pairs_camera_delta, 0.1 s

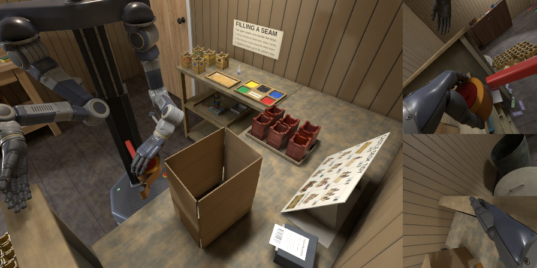R -447 111 625, 95 29 -8, -30 91 -27, 30, tips 56 104 74, 27 144 97, 4 153 102, -18 145 98, -39 123 85. L -225 127 928, -12 82 56, 70 -33 63, 96, tips 16 11 123, 21 -108 123, 4 -106 125, -13 -104 122, -28 -100 104. Base. Camera 862, -3 -74 -67

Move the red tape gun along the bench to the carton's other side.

R: position x=+0 y=+0 z=+0 grip=-1 thumb thumb_x=+0 thumb_y=+0 thumb_z=+0 index index_x=+0 index_y=+0 index_z=+0 middle middle_x=+0 middle_y=+0 middle_z=+0 ring ring_x=+0 ring_y=+0 ring_z=+0 | L: position x=-28 y=+39 z=-27 rotation rx=-0.6 ry=+2.0 rz=+1.7 grip=-8 thumb thumb_x=-2 thumb_y=-24 thumb_z=+3 index index_x=-2 index_y=+24 index_z=+5 middle middle_x=+1 middle_y=+12 middle_z=+1 ring ring_x=+1 ring_y=+10 ring_z=+2 little little_x=+0 little_y=+0 little_z=+0 | base forward=+0 left=+0 turn_left=+0.0
